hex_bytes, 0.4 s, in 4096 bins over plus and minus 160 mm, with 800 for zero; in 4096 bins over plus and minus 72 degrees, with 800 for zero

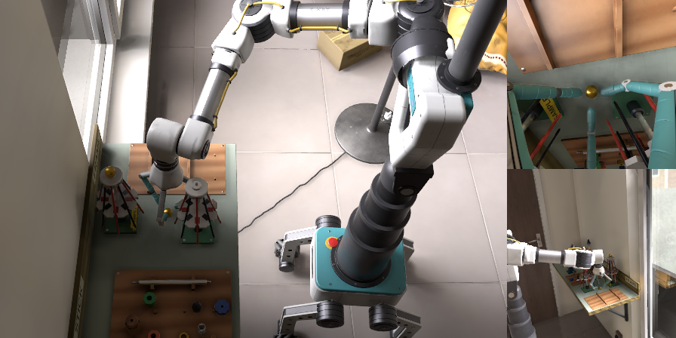R -138 1490 787, -3 98 -18, 79 -9 -61, 36, tips 0 -25 168, 21 12 168, -21 12 167. Base. Camera 1493, 5 84 53, 100 -6 0

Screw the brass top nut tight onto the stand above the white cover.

8197F387B800800800CBA800800800800800800800800800800800800
